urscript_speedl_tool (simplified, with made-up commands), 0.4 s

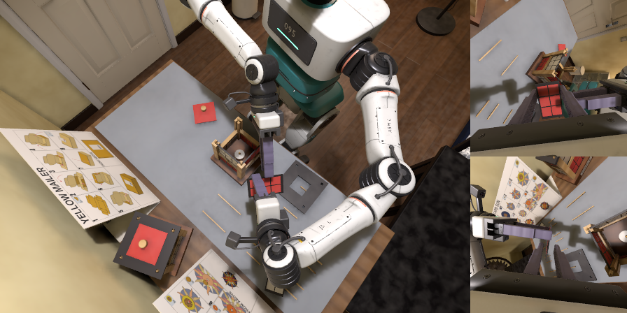R 78 639 192, 10 71 -70, -10 71 70, 28. L 52 670 146, -10 71 70, -9 -71 70, 59. Base. Camera 894, -1 94 34, 100 1 0

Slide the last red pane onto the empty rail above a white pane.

right: speedl(in_tool([-0.001, -0.002, 0.073, -0.02, -0.01, 0.01]), a=5)
right: rq_move(200)
left: speedl(in_tool([0.000, 0.000, 0.000, 0.00, 0.00, 0.00]), a=5)
left: rq_move(155)
set_base([0.000, 0.000, 0.000])
